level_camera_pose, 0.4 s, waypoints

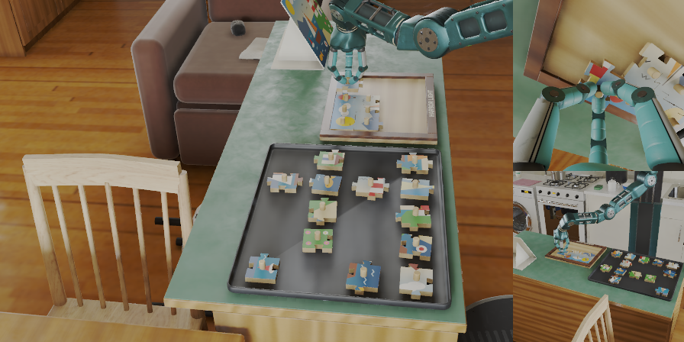R 182 822 1583, 0 100 0, -18 0 -98, 7, tips 0 -11 152, 11 6 152, -11 6 151. Base. Camera 879, -4 57 82, 100 7 0
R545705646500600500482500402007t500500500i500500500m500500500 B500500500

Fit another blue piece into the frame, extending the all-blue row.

R545708646500600500481500402000t500507497i491495495m508495496
